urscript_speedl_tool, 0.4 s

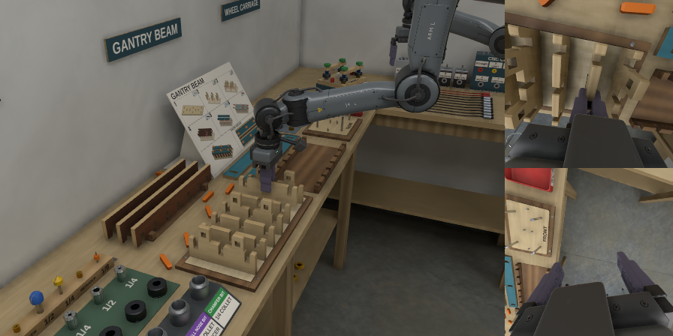R 555 426 1657, 0 100 0, 100 0 1, 94. L 36 622 1099, 0 100 0, 41 0 91, 11. Base. Camera 1551, 0 46 89, 100 1 0

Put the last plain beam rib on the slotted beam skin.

speedl(in_tool([0.000, 0.000, 0.000, 0.00, 0.00, 0.00]), a=5) # right
rq_move(0) # right
speedl(in_tool([-0.002, 0.001, 0.013, 0.00, 0.00, 0.00]), a=5) # left
rq_move(254) # left
set_base([0.000, 0.000, 0.000])
